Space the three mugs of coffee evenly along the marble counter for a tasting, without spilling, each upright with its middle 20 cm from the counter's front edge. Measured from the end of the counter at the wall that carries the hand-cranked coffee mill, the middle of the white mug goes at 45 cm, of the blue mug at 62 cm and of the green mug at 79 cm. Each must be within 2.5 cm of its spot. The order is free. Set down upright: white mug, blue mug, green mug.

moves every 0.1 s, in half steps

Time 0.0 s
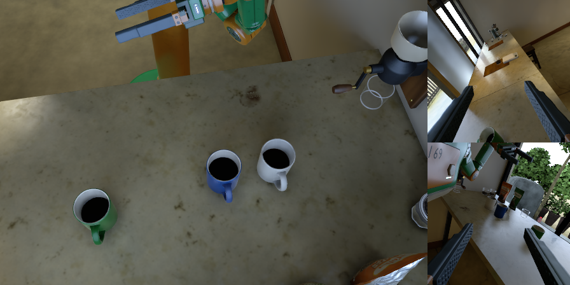C565 R398674430582514445449475418080e376687500 L464637370406521475485540590080e524673403

R501500502 L501500502
L512508498502496499500
L530520488506490499500
L551536476511482499500
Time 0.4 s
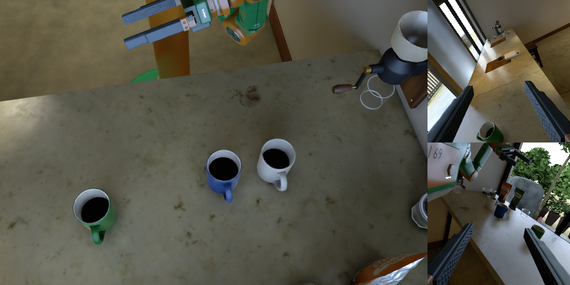C565 R398674430583514445449475418080e376687500 L468640368407523471480538591080e523674404

L571550467514476497500
L582560462518472495500e509518532
L586566465519470494500e517512541
L588566468519468494500e521506548
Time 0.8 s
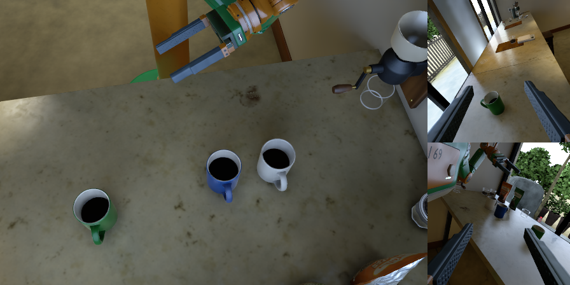C565 R398674430583514445449475417080e376687500 L486653360415529456463527589080e525679411

L590566472518466492500e523500552
L590568476520466491500e520500546
L589568482521466493500e511502535
R499500503 L586568485521466493500
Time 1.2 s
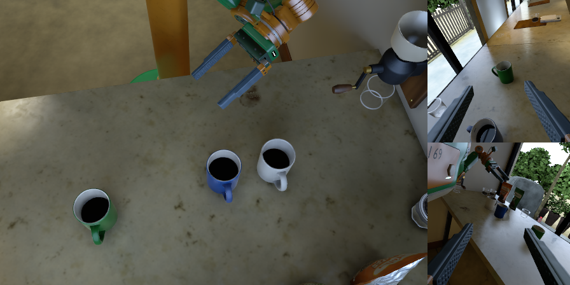C565 R398674430583514445449475418080e376687500 L504667355429539442443516581080e528680420

L584570489521468493500
L582570495519468494500
L581568500519466494500
L579568505521466493500
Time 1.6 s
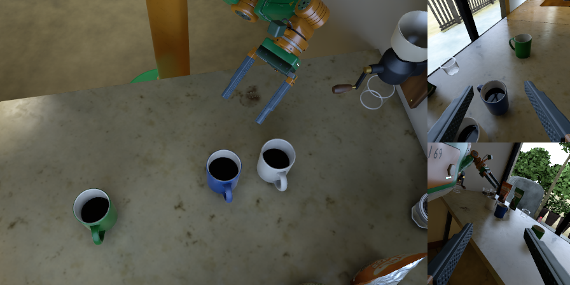C565 R398674430583514445449475418080e376687500 L522682353444550434426507567080e528681426

L578568511521466493500
L577566514521466493500
L575566519519468494500
L570564522518470492500
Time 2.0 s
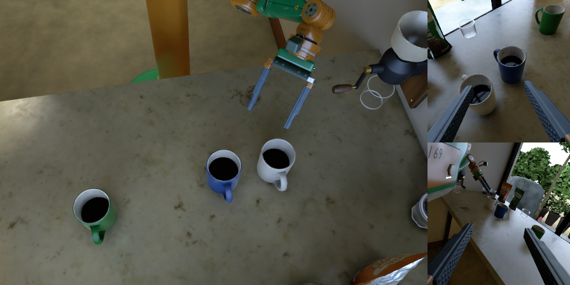C565 R398674430583514445449475418080e376687500 L538696356462562431413501549080e529681431

L562558524517470493500
L548546523515476494500
L533532518511484496500
L519518510507490496500
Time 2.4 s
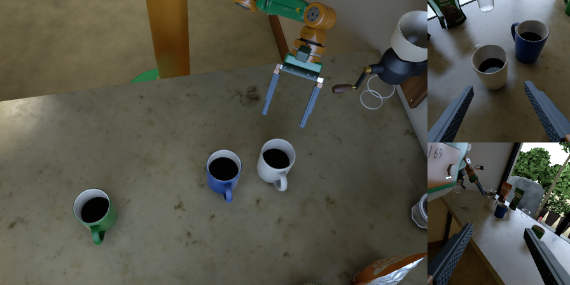C565 R398674430583514445449475418080e376687500 L547705360474569432406500535080e528682434

L507508505
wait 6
L498498501
hold
hold
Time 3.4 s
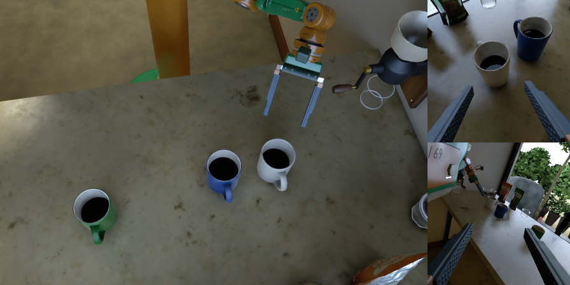C565 R398674430583514445449475418080e376687500 L548706360476570432406500534080e528682435

L500502500
L503512485
L503524466501500502500
L495536450
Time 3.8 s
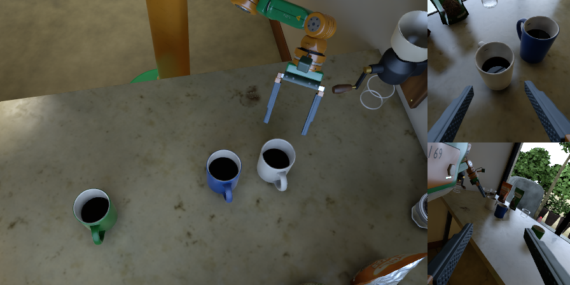C565 R398674430583514445449475418080e376687500 L548709355475570433406499534080e528681432

L485546442
L480544445
L479538452
L482532460
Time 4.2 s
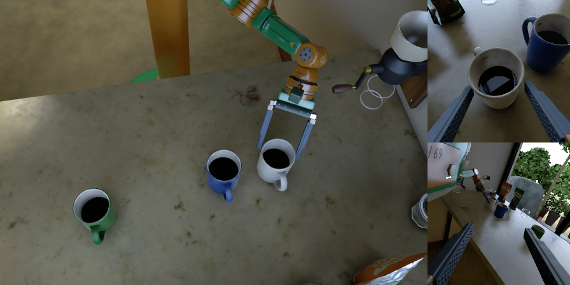C565 R398674430582514445449475418080e376687500 L545718343475570433406499534080e527682423

L485528465
L488524470
L489522476
L492514486
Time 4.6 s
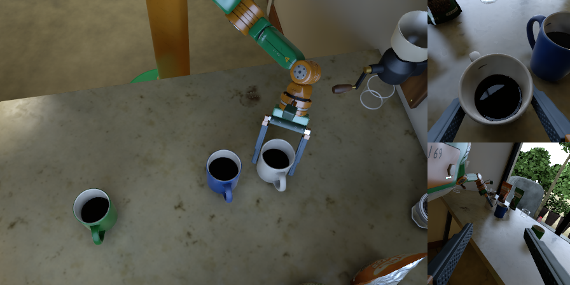C565 R398674430582514445449475418080e376687500 L543723337476570433406500533080e525682418

L496506493
hold
L498498501
hold
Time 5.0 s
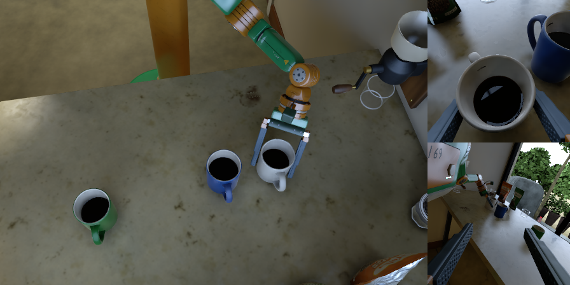C565 R399674430583514445449475418080e376687500 L542724336476570433406500533080e525682417

L499498503500502500460
L499498503500502500460
L499498503499500498490
L499498503499500498490
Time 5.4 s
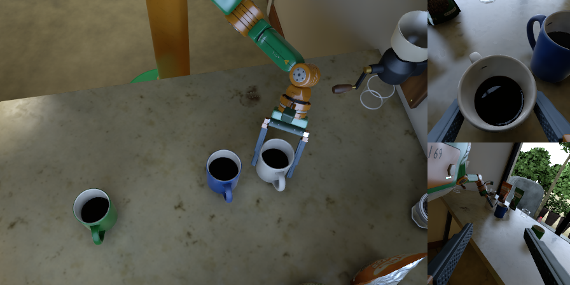C565 R398674430583514445449475418080e376687500 L542724336476570433406500534077e525682417

L498490501500500500490e496502498
L500474500e499500498
L501462502e505494501
L500460504
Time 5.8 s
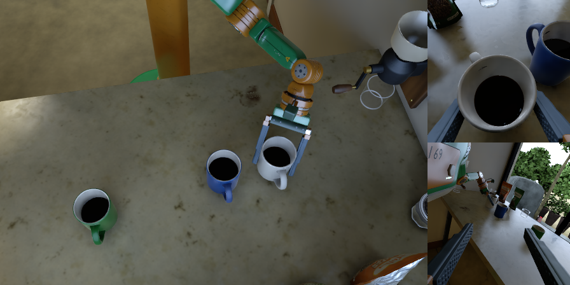C565 R399674430583514445449475417080e376687500 L542719336476570433406500534077e525682417

L500470504
L499484503
hold
hold
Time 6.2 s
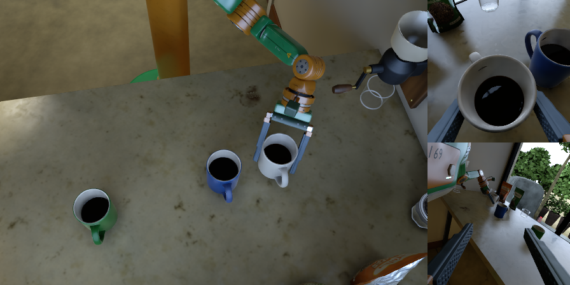C565 R398674430583514445449475418080e376687500 L542716335475570433406500534077e526681417

hold
hold
hold
L499496505
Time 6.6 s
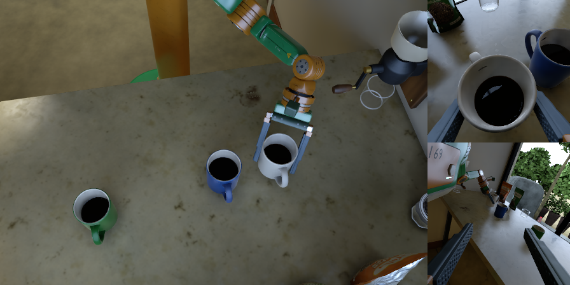C565 R398674430583514445449475418080e376687500 L542716336475570433406500534077e526681417

hold
L500496504
hold
hold
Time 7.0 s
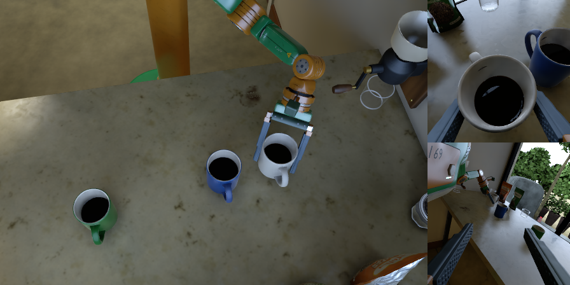C565 R398674430583514445449475418080e376687500 L542716336475570433406500534077e526681417

L492496518
L482494533
L473494550498500501500
L465496564498500501500
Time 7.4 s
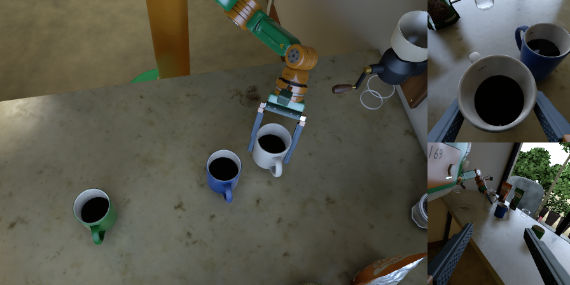C565 R399674430583514445449475417080e376687500 L538716343476570432406500534077e524685424

L460496571
L460496571e470528561
L462498566e467522556
L465500559
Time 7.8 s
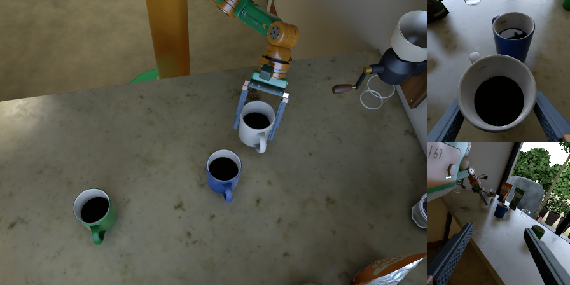C565 R398674430583514445450475417080e376687500 L530716358476570432406500534077e518691438

L470504549
L478508538
L484516528
L489522518
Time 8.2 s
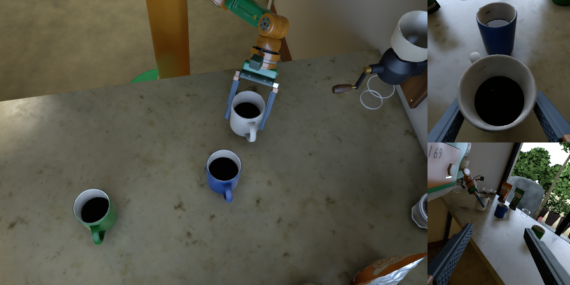C565 R398674430583514445449475418080e376687500 L526720365475570432406500534077e513693446

L494522510
L497520506
L498514504
L499508503500500500510
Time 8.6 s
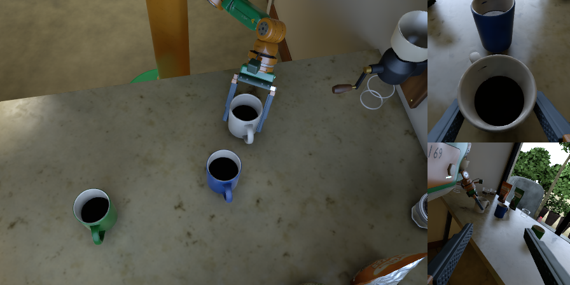C565 R398674430583514445449475418080e376687500 L525724365475570433406500534079e511694447

hold
hold
hold
hold
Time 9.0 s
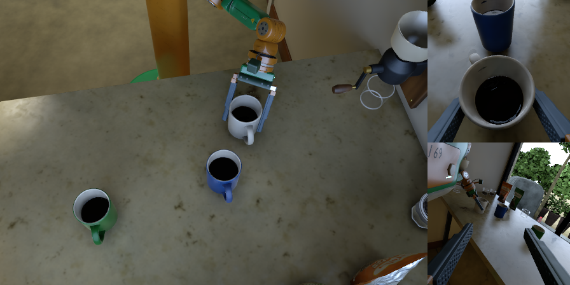C565 R398674430583514445449475418080e376687500 L525724366475570433406500534080e511694447

hold
L500502500
hold
L502502499
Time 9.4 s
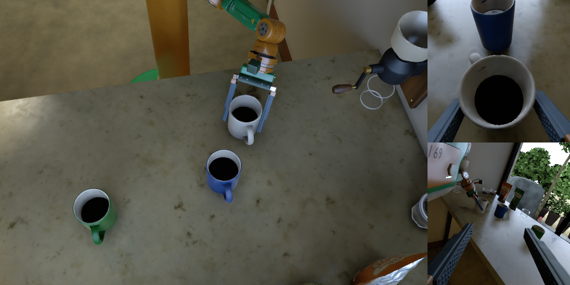C565 R398674430583514445449475418080e376687500 L525724366475570433406500534080e511694447

hold
L500500500
hold
hold
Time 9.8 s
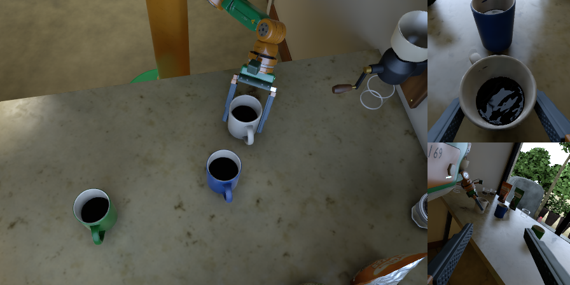C565 R398674430583514445449475418080e376687500 L526724365475570433406500534080e511694447

hold
hold
hold
hold
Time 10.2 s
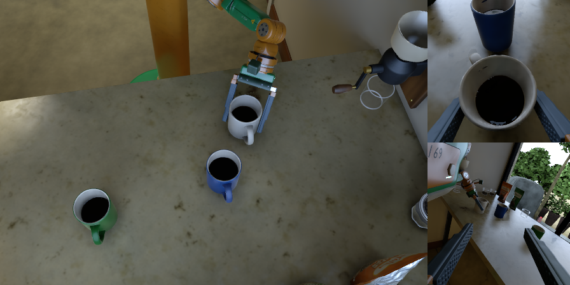C565 R398674430583514445449475418080e376687500 L526724365475570433406500534080e511694447

hold
hold
L502488512
L508474526
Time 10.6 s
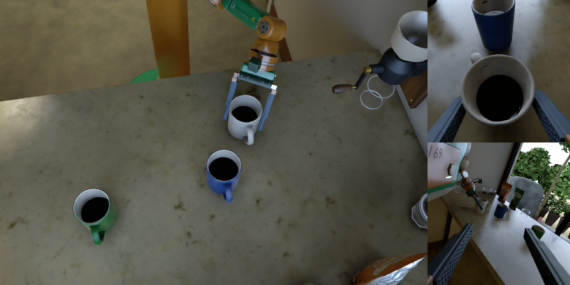C565 R398674430583514445449475418080e376687500 L526722367475570433406500534080e511694448

L511468531
L512468532
L513462539
L515456542e507486524
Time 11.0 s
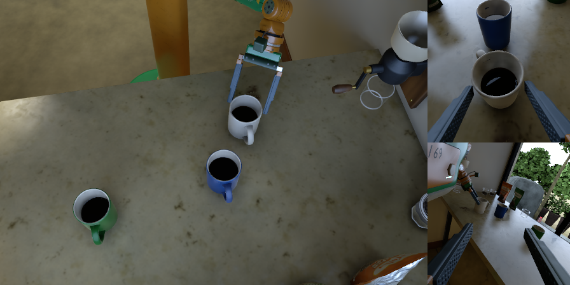C565 R398674430583514445449475418080e376687500 L529714375475570433406500534080e513690453

L517450546e508484523
L517450541
L508458514500504500500
L496468477500510500500
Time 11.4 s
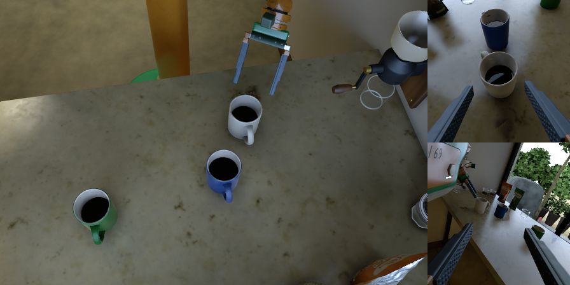C565 R398674430583513445449475418080e376687500 L531705381474570433407500536080e516687457

L486476439498516501500
L478484413498518501500
L477494403500520500500
L474502402498522501500
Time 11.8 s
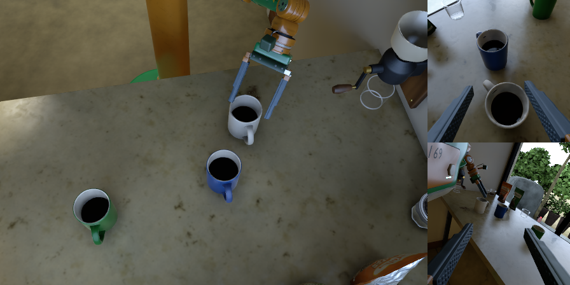C565 R398674430582514445449475418080e376687500 L526702362464570438413499550080e525683443

L476510410497520499500
L479512422497518499500
L483512443497512499500
L490510462497506499500
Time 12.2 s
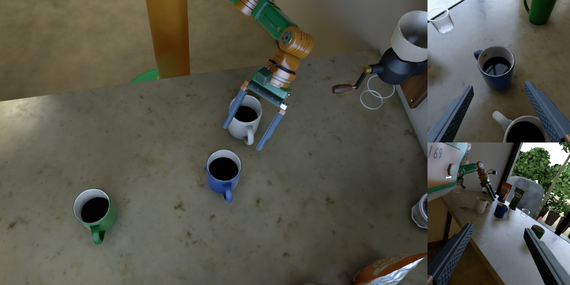C565 R398674430582514445449475418080e376687500 L522704347457570443420499560080e529680428

L495504482
L498500497499500498500
hold
L501500502
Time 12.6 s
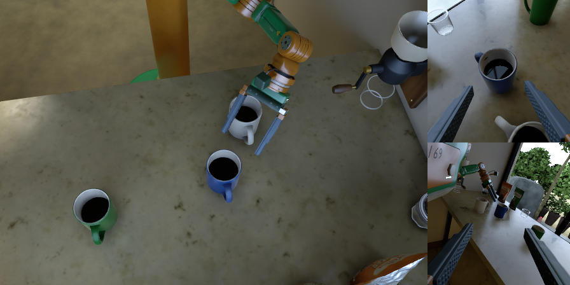C565 R398674430583514445449475418080e376687500 L522705345457570443420500560080e529679426

hold
L497502499
L490510490
L482522480
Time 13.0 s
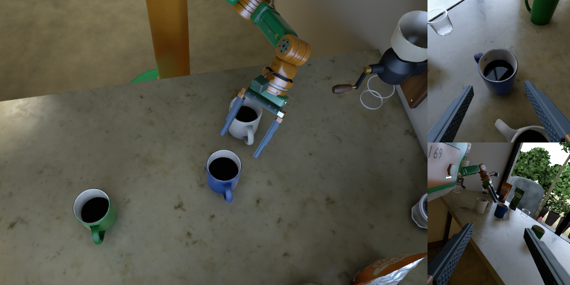C565 R398674430583514445449475418080e376687500 L520706344457570443420500560080e529680425

L473534469498502501500
L467540463
L471536466500500500500
L476530470
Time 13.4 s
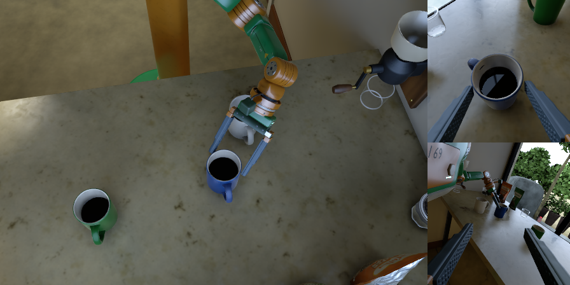C565 R398674430582514445449475418080e376687500 L514715336456570443420500560080e526681420

L479526475
L480524477
L482520480
L485516486
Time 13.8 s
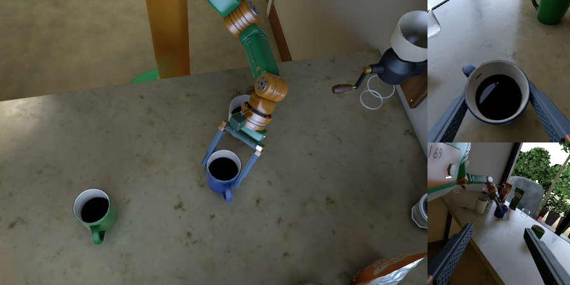C565 R398674430582514445449475418080e376687500 L511719330457570442420500560080e524682415

L491512492
L494506497
hold
hold
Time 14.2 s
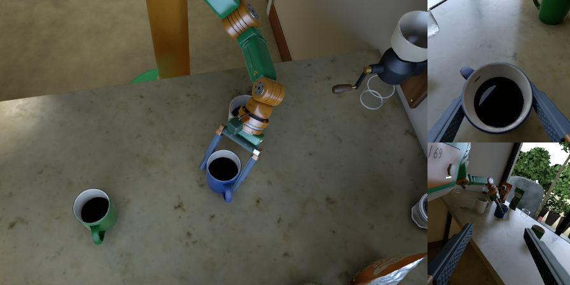C565 R398674430583514445449475418080e376687500 L510721329457569442420500560080e523683414

L499500503500502500460
L499500503500500500460
L498500504500500500460
L499500503500500500490
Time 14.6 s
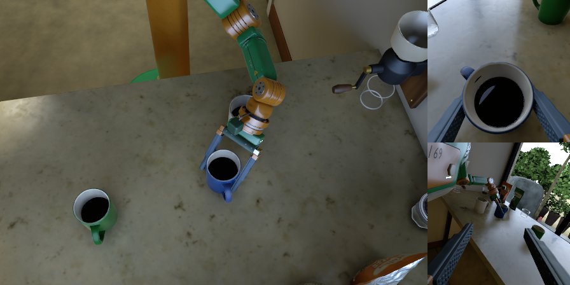C565 R398674430583514445449475418080e376687500 L510721329456569443420500560078e523682414

L499496503500500500490
L499482503499500498490
L499466503
L501460502
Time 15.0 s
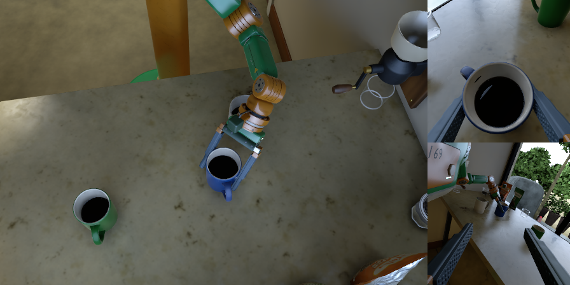C565 R398674430583514445449475418080e376687500 L510717329457570443420500560078e524682414

L499462503
L499476503
L499490503
hold
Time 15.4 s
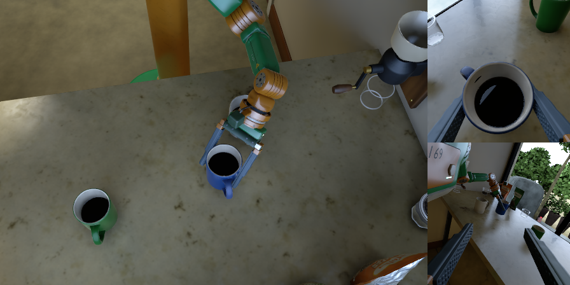C565 R398674430583514445449475418080e376687500 L510714329457570443420500560078e525680414

hold
hold
hold
L500494504
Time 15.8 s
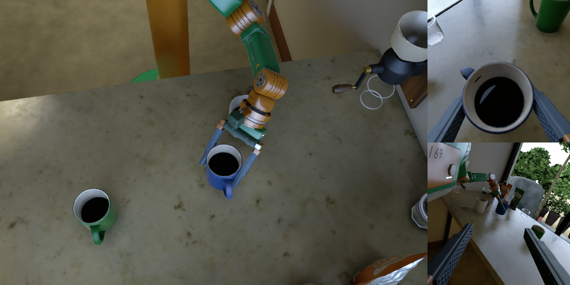C565 R398674430583514445449475418080e376687500 L510714329457570443420500560078e525680414

hold
L500494504
hold
hold
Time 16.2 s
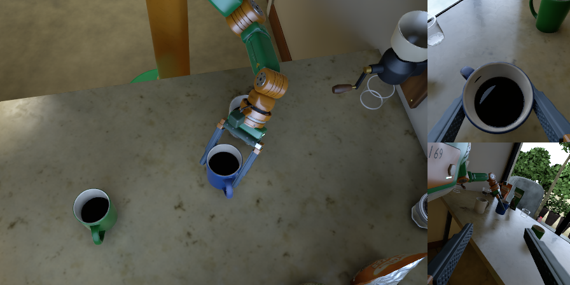C565 R398674430583514445449475418080e376687500 L510713329457570443420500560078e525680414

L487496517500502500500e493512508
L473496534500506500500e494520522
L457494550498510501500e498520536
L445494561498514501500
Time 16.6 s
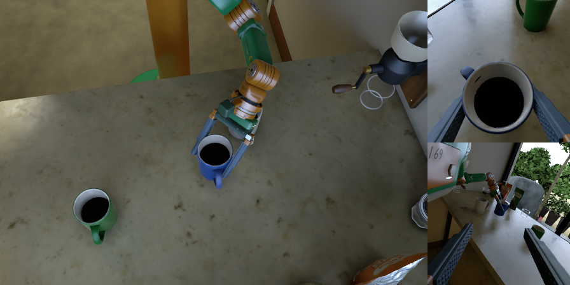C565 R398674430583514445449475417080e376687500 L503713337454570445423501564078e524684419

L437496568499516503500
L436496569501516502500
L439496567501516502500
L443496565501516502500
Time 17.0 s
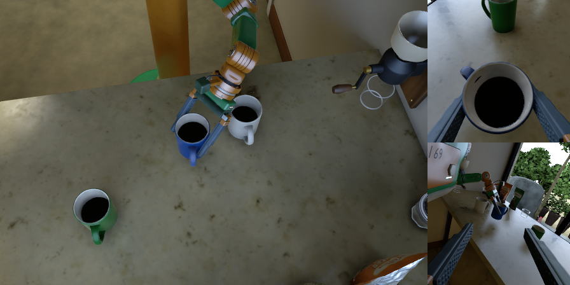C565 R398675430583514445449475417080e376687500 L490713351448570450431500572078e523687429

L451500556501514502500
L462504542501512502500
L475514528
L484522521
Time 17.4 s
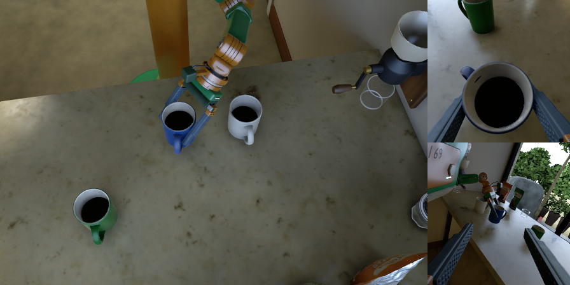C565 R398674430583514445449475418080e376687500 L482716358445570454435500576078e522689435

L492524514
L498522508
L500514504
L499508503499500498510
